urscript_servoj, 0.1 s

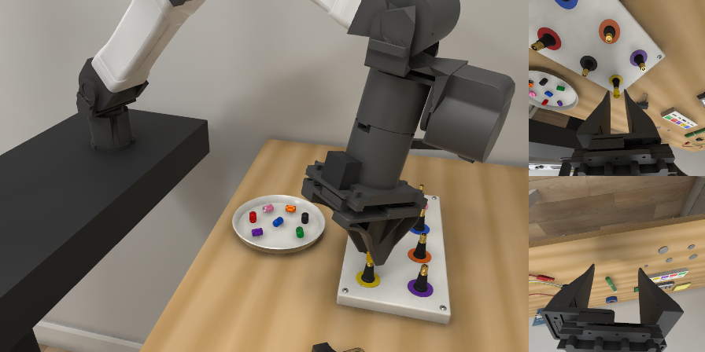R joints -13 -4 133 29 77 -3, 338 -325 75, 40 14 -91, 9 98 19, 75. L joints 17 47 65 74 76 -114, 496 165 59, -15 -20 -97, 76 -65 1, 24. Camera 523 -261 392, -30 81 -50, 94 34 -1
servoj([-0.2192, -0.0708, 2.3267, 0.5089, 1.3447, -0.0482]) # right
rq_move(0) # right
servoj([0.2979, 0.8117, 1.1302, 1.2913, 1.3327, -1.9875]) # left
rq_move(172) # left

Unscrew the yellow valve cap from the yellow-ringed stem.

servoj([0.2979, 0.8138, 1.1270, 1.2952, 1.3351, -1.9868]) # left
rq_move(230) # left
